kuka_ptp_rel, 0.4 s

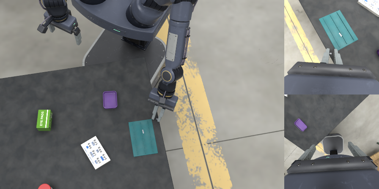R joints -42 32 -9 76 -12 84 36, 445 -3 250, 0 0 -100, 0 -100 0, 110. L joints 21 26 -15 107 41 11 109, 496 435 25, 53 4 -85, 8 -100 0, 15. Torso joints 466. Camera 995 586 1383, -38 -17 -91, -47 88 3

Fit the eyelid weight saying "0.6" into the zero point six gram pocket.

L: PTP_REL {A1 2.17, A2 1.09, A3 2.12, A4 -0.49, A5 0.41, A6 -0.33, A7 -2.08}
